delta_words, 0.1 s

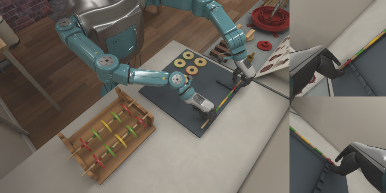R 225 705 347, 31 91 -29, 66 -42 -62, 8, tips 15 30 124, 15 63 125, 6 43 74. L 407 705 530, 0 100 0, -72 0 69, 8, tips 15 -30 124, 15 -63 126, 6 -44 74. Base. Camera 742, -6 83 56, 100 7 0

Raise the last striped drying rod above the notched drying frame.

R left 3 up 12 away 4 tipaway 0 open 1i500500500m500500500 L up 13 open 1t500500500i500500500 B500500500
